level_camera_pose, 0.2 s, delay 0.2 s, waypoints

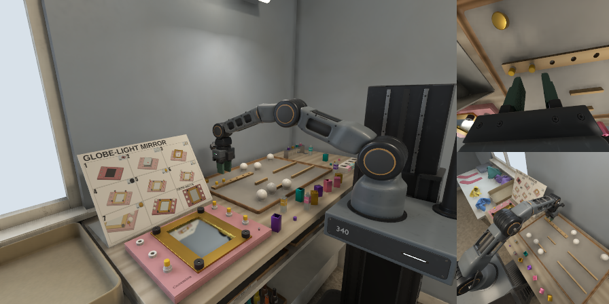R -31 367 1071, 0 100 -1, 72 1 70, 32. Base. Camera 450, -1 25 97, 100 3 0
R492592518500600499572501570032 B500500500

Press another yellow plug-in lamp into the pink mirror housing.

R491599518500600499572500570032
